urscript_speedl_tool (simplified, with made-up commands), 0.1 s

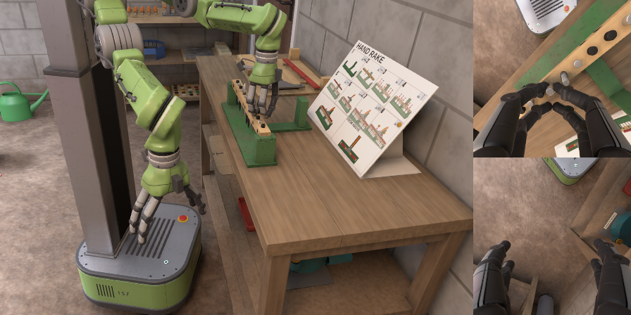R -123 552 613, 0 100 0, 77 0 64, 126, tips 18 -74 147, 18 74 147, -18 74 147, -18 -74 147. L 93 479 1010, 0 100 -6, 54 5 84, 4, tips 18 8 146, 18 -12 147, -18 -7 146, -18 9 146. Base. Camera 1399, 2 54 84, 100 -4 0

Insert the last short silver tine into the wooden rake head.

right: speedl(in_tool([0.000, 0.000, 0.000, 0.00, 0.00, 0.00]), a=5)
right: rq_move(0)
right: set_thumb([0.000, 0.000, 0.000])
right: set_index([0.000, 0.000, 0.000])
right: set_middle([0.000, 0.000, 0.000])
right: set_ring([0.000, 0.000, 0.000])
left: speedl(in_tool([0.000, 0.000, 0.000, 0.00, 0.00, 0.00]), a=5)
left: rq_move(227)
left: set_thumb([0.000, 0.041, -0.001])
left: set_index([0.000, -0.034, -0.001])
left: set_middle([0.000, -0.044, -0.001])
left: set_ring([0.000, 0.033, 0.000])
set_base([0.000, 0.000, 0.00])
